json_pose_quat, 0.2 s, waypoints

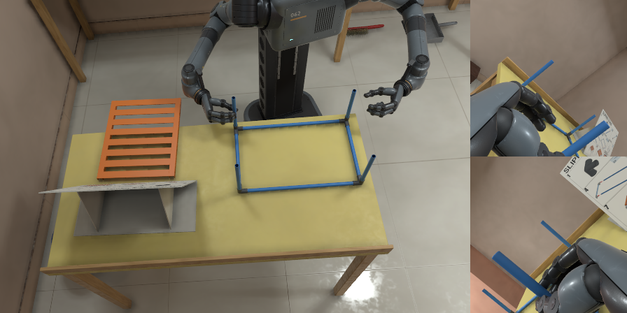R 292 -360 895, 53 85 -2, 85 -53 6, 7, tips 17 34 124, 25 58 125, 6 58 124, -14 43 56. L 421 116 903, -24 -97 1, -97 24 -1, 39, tips 17 -19 123, 26 -75 125, 6 -75 125, -13 -40 66. Base. Camera 1136 -540 2051, -50 10 -86, 30 95 -6
{"right": {"position": [0.292, -0.360, 0.895], "rotation": [0.322, -0.614, -0.364, -0.622], "gripper": 0.007, "thumb": [0.017, 0.034, 0.124], "index": [0.025, 0.058, 0.125], "middle": [0.006, 0.058, 0.124], "ring": [-0.014, 0.043, 0.056]}, "left": {"position": [0.421, 0.116, 0.903], "rotation": [0.556, 0.431, -0.557, 0.441], "gripper": 0.039, "thumb": [0.017, -0.019, 0.123], "index": [0.026, -0.075, 0.125], "middle": [0.006, -0.075, 0.125], "ring": [-0.013, -0.040, 0.066]}, "base": [0.000, 0.000, 0.000]}

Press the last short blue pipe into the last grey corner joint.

{"right": {"position": [0.291, -0.360, 0.890], "rotation": [0.322, -0.608, -0.364, -0.628], "gripper": 0.000, "thumb": [0.020, 0.054, 0.117], "index": [0.023, 0.047, 0.121], "middle": [0.006, 0.049, 0.120], "ring": [-0.013, 0.043, 0.057]}, "left": {"gripper": 0.040, "thumb": [0.017, -0.019, 0.124]}}
